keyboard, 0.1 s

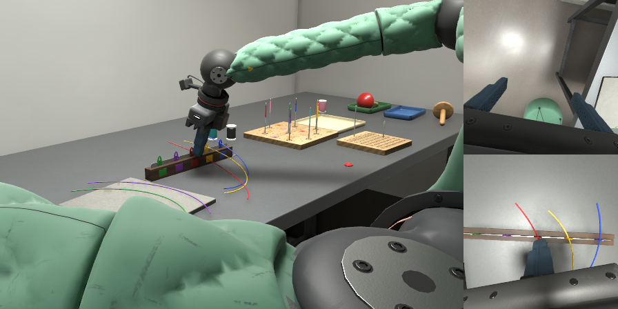R -75 351 1247, -25 94 22, 45 -9 89, 0. L -470 229 825, 0 100 0, 72 0 70, 110. Camera 398, 0 28 96, 100 -1 0

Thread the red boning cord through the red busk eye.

-
